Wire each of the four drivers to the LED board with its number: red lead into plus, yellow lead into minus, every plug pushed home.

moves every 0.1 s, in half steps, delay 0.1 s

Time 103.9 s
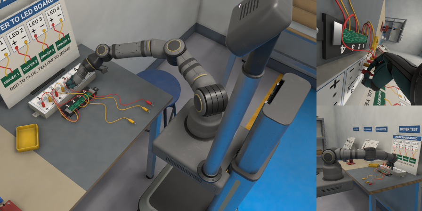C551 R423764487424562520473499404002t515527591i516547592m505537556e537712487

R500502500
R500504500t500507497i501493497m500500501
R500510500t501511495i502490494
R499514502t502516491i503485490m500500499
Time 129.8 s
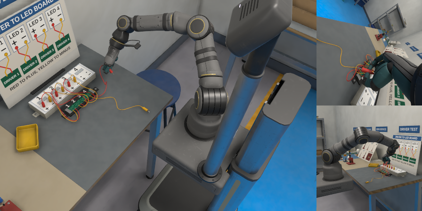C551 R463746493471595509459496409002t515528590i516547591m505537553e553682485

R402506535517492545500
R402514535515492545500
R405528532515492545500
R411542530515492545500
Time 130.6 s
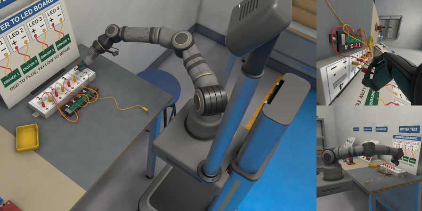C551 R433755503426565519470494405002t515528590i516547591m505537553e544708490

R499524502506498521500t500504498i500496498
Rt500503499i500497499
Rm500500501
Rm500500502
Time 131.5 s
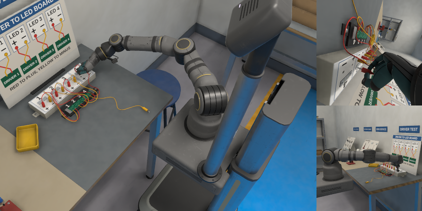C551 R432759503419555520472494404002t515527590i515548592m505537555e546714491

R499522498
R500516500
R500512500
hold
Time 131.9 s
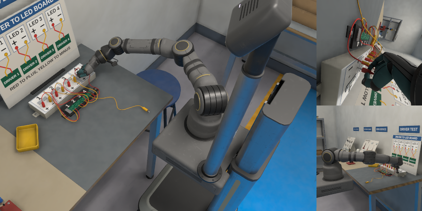C551 R432763503419555520472494404002t515527590i515548592m505537555e545716490

hold
hold
R502504501t501505498i501495497m500500501
R503506503t502510496i502490495
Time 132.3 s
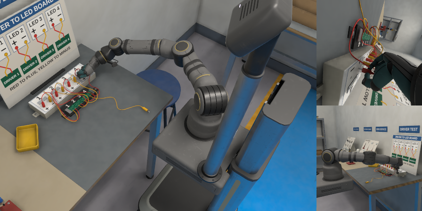C551 R432764503419555520472494404002t514528590i515548592m505537555e545716490

R503510503t502516492i503485491
R501514504t503520488i504482487m500500499
R499518504t504521487i505480485m500500498
R499520504
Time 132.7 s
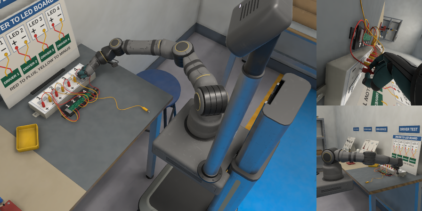C551 R432765503419555520472494404001t514529590i516547591m505537555e545718490

R499518504t504521487i505480485m500500498
R499520504
R500522506
R500522506
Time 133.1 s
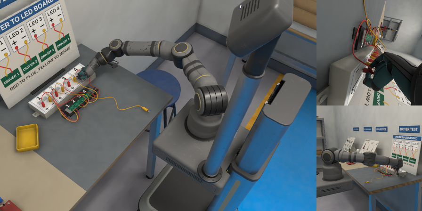C551 R432766503419555519472493404000t512530589i515547591m505537553e544719490

R500520506
R502520506
hold
hold
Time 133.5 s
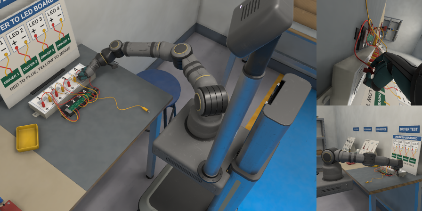C551 R432767503419555519472493404000t512530589i515548591m505537553e544719490

hold
R501508502t506518489i504480486
R499498498t505514493i503484490m500501499
R499494498t505510495i503487493
R499492498t504508497i502490495
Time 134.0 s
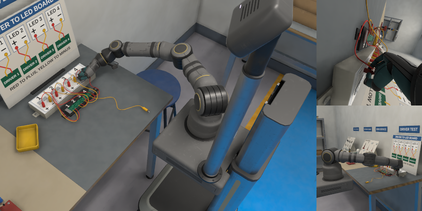C551 R432767503419555520472493404000t512530589i516547592m505538552e545719490

Rt503507497i501492496
Rt502505498i501494497
Rt501503499i499496498m500499501
Rt501503499m500499503
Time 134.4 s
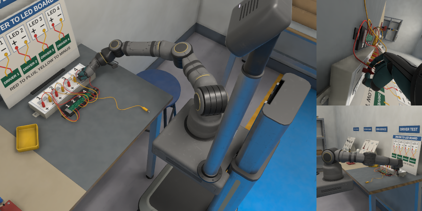C551 R432767503419555520472494404002t514528590i516547592m505538552e545718490

Rt501503499m500499504
hold
Rt501503499i500498499m500500502
Rt501500499i500502499m500500503
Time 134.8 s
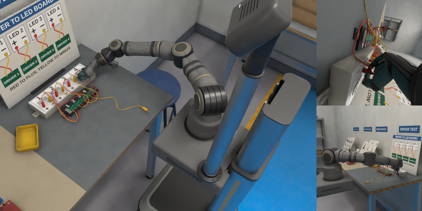C551 R432766503419555520472494404002t514527590i516547592m505537556e545718490

Rt501497500i499506499m500500505
R500498500t501496501i499507500m500499506
Rt500496501i499507500
Rt500498500i499504500m500500502
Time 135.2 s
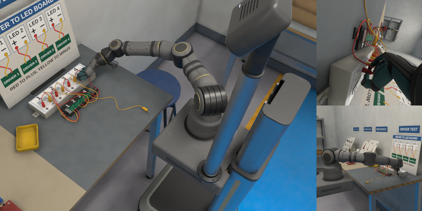C551 R432766503419555520472494404008t515524591i515554592m505536561e545718490

hold
Rm500501501
hold
R502498499i500499500
R504494499499500496500m500500501
R508488498499502488500
R517478495495504476500
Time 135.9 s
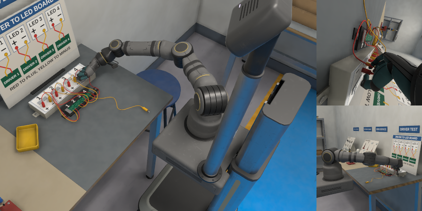C551 R432766503420556520472494404010t515523590i514556591m505537563e545716490

R528466490492504465500
R544456485488506458500
R558452477487506456500
R571454471485508455500
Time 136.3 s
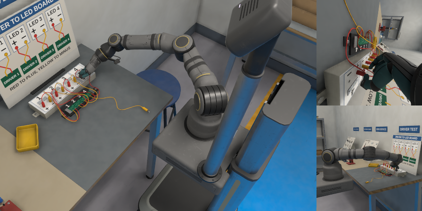C551 R437761501431569519469495405010t515523590i514555591m505537563e545707490

R578460467485508455500
R582466466484508453500
R583472463484508453500
R585478462482508453500
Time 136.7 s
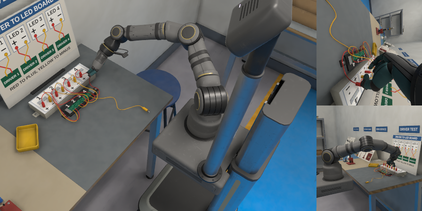C551 R452754495455588514462496407010t515523590i514555591m505537563e551688487

R584484461481508456500
R584490459481508456500
R584496459481508456500
R584500459481508456500
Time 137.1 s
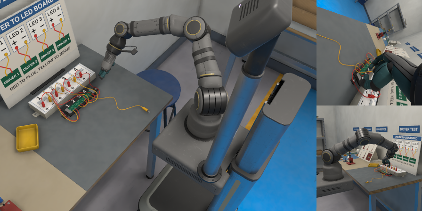C551 R467752488481598506456497410010t515523590i514555591m505537563e554679483

R582506459479508456500
R582512461479508456500
R580520462477508457500
R578526460477508457500
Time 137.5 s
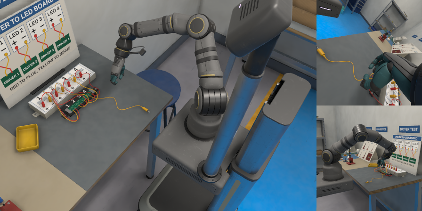C551 R480753481503600496452498412010t515523590i514555591m505537563e555676481

R576534461477508457500
R572544462477508457500
R567556466475510457500
R556562471475510459500
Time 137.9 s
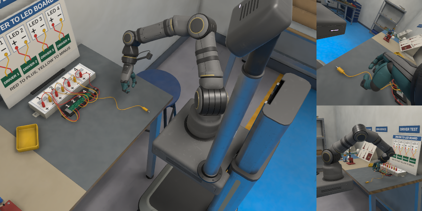C551 R494759474527594482447499415010t515523590i514555591m505537563e556676481

R540560480474510460500
R525552486477508463500
R513542494480508468500
R507528496485504477500
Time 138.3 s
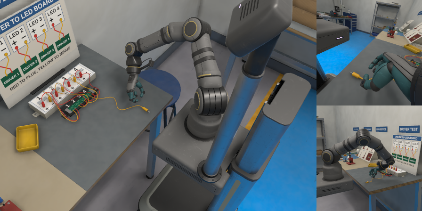C551 R503768469547582466442499419010t515523590i514555591m505537563e552684485

R502514499492502488500
hold
R500500500
hold
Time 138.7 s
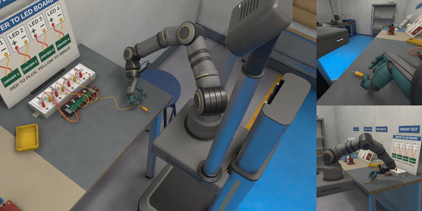C551 R504772469554574460440500420010t515523590i514555591m505537563e549690487

hold
R514512490501502502500
R527526479
R531536476
R524536482
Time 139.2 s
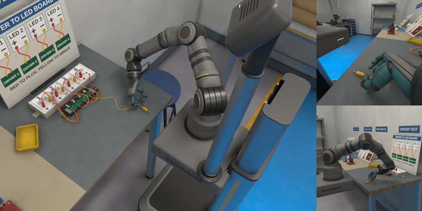C551 R507774467553574460439500420010t515523590i514555591m505537563e550689487

R514528490
R507518496
R502510499
R500504500
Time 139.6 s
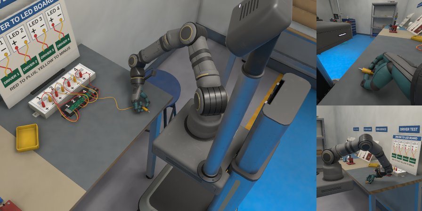C551 R509779465553575460439500420010t515523590i514555591m505537563e551691488

Rm500500499
Rt500503500i500498500
Rt500505500i501495500
hold
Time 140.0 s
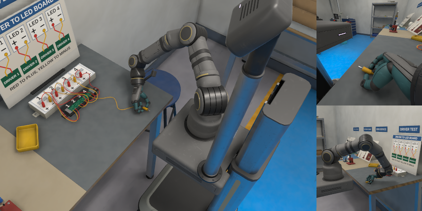C551 R509779465553575460439500420009t515524590i515555591m505537562e551691488

Ri500495500
Ri500495500
Rm500500501
Rt499498499i500499499
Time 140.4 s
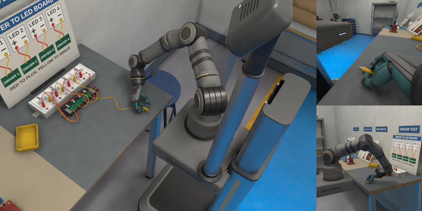C551 R509779465553575460439500420003t515527591i515549592m505537562e551691488

Rt500503498i501496498m500500498
hold
R500494500t500503499m500500497
R500484500t500501500i500498500m500500497
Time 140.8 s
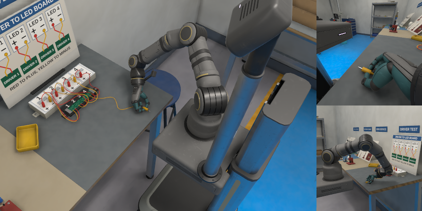C551 R509779465553575460439500420002t515527590i516548591m505537560e551691488

R500472500
R500466500t500502500m500500498
R500472500
hold
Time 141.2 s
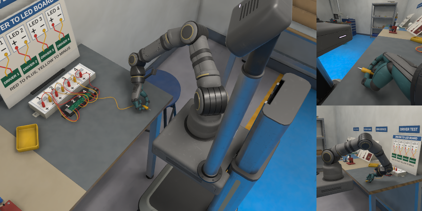C551 R509775465553575460439500420003t515527590i515548592m505537558e552688487

hold
hold
hold
R499488502504500507500t500503499i501497499
R497476503510496514500e522472491
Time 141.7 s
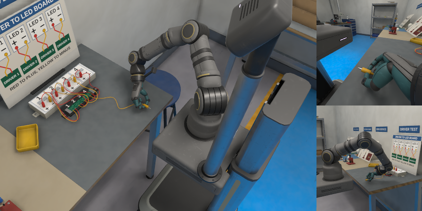C551 R509774465553575460439500420003t515527591i515548592m505537557e552687487

R490458507518494524500m500500499
R479446513524492531500
R463436523525490536500
R448432534526490538500
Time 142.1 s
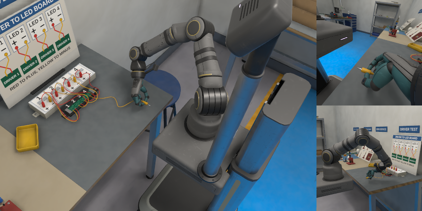C551 R506767466543585470442500418002t515527591i516548592m505537557e557678483

R435436542524490539500
R426440547524490539500
R423448550524490539500
R421454550525490541500t501504498i500496498
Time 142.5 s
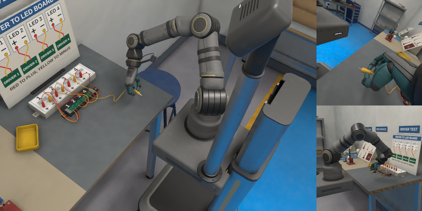C551 R495756474523596486447500415002t515527591i516548592m505537556e558673480

R420460553523490541500m500500499
R418464553523490541500t501505498m500501498
R416470554523490541500i501495497
R416474554523490541500t500506498i501494497m500500498
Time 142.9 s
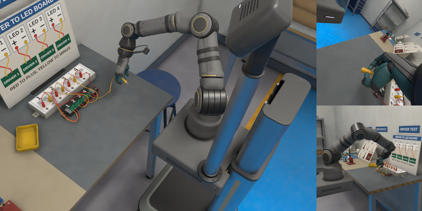C551 R480750484500600500453500412002t515528590i515548592m505537555e556675480

R416480556521490542500m500500498
R414484556521490542500
R414492556519490544500t501506497
R413496557519490544500
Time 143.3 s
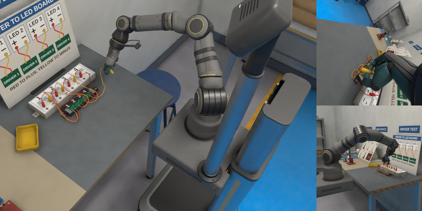C551 R465746493475596511458500409002t515528590i515547592m506537553e553680483

R413504559519490544500
R415514558517490545500
R418528555517490545500
R423542550517490545500
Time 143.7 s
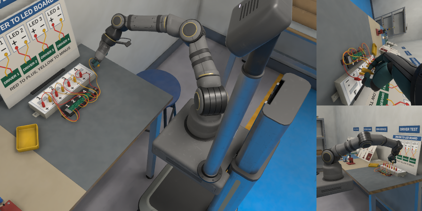C551 R449747503450585519465500406002t515528590i515547592m506537553e547692487

R441552540517490543500
R460558528515490544500
R480550516511492538500
R492538509510494533500t500505499i501495498
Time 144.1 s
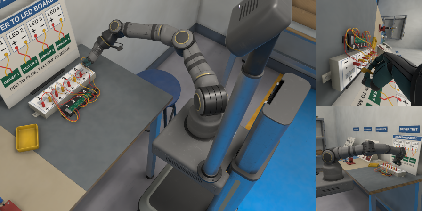C551 R438755510430568522471500404002t515528590i515547592m506537553e545706490

R499522502t500503499i501497498m500500501
Rm500500502
R501502498501500504500
R500500500i500496499m500500502
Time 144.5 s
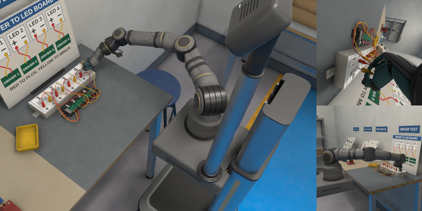C551 R438759511422559522472500404002t515528590i516548592m506537554e547710491

hold
hold
hold
R501504498496500501500
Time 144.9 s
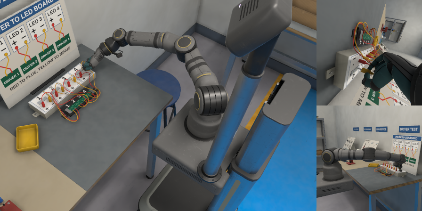C551 R438759511422558523472500404002t515528590i515548592m506537555e547710491

R501510498493500504500
R501514498493500504500
R500514500495500504500
R500514500
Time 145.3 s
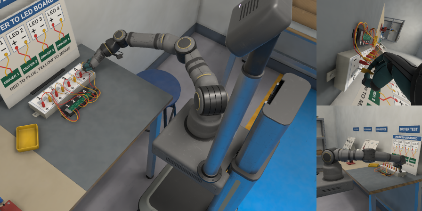C551 R438761510421557521472497404002t515528590i515548592m506537556e547713491

R499514498
R499514498
R500512500
hold
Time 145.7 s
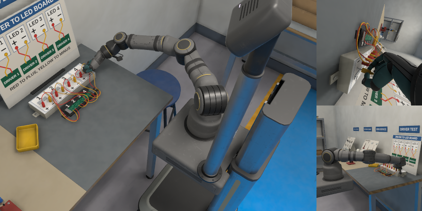C551 R438763510420557520472496404002t515528590i515548592m506537556e547715491

hold
hold
R502504499t501505498i501495497m500500501
R502506499t501509496i502492495
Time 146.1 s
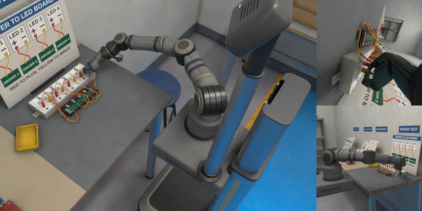C551 R438764510420557520472496404002t515528590i515548592m506537556e547715491

R501510502t502513494i503487492m500499500
R501514502t503518491i504484489m500500498
R499516504t503519489i504482487
R499516504t503521487i504481485
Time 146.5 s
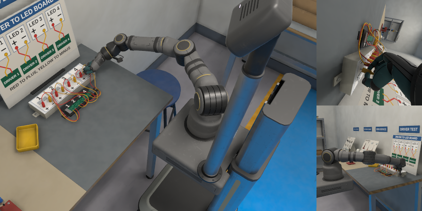C551 R438765510420557520472496404001t514529590i515547592m506537555e547716491

R499518504t504522486i505480484m500501498
R499518504
R501516504
R501518504
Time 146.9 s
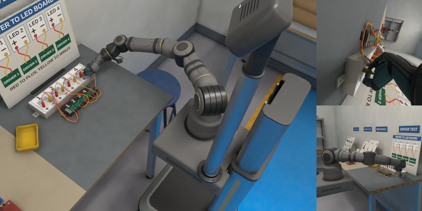C551 R438767510420557520472496404001t513530590i515548592m506538553e546717491

R502520506
R500522506
hold
hold
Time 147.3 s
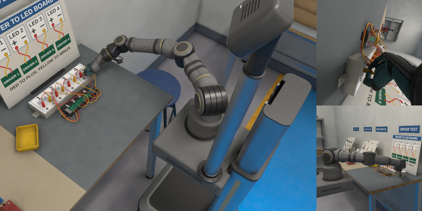C551 R438767511420557520472495404000t512530589i515548592m506538553e546718490

hold
R501508502t506518489i505479485
R499500498t505514492i504483489
R499494498t504510495i503486492m500500499
R500492500t503508497i502489495
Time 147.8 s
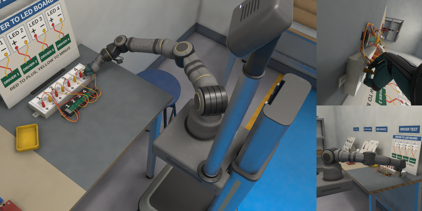C551 R438767511420557520472496404000t512530589i515548592m506538553e546717491

Rt503506498i502491496
Rt502504498i501494497
hold
Rt501504498m500500501
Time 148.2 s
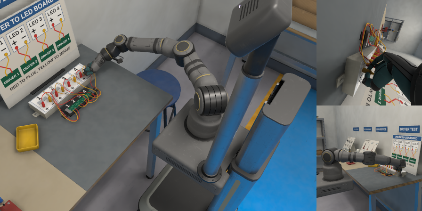C551 R438766510420557520472496404001t514529590i516548592m506538552e547717491

Ri501495498
Rt501504499m500499502
Rt501503499i501496498m500499502
Rt501500500i500501499m500499504
R500498500t500496500i499506499m500498506
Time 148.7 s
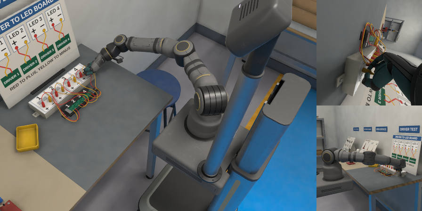C551 R438766510420557521472496404002t515528590i516548592m506537555e547717491

Rt500495500i499507499m500499507
Rt500495500i499506499m500500505
Rt500497500m500501504
Rt500499500i500501500
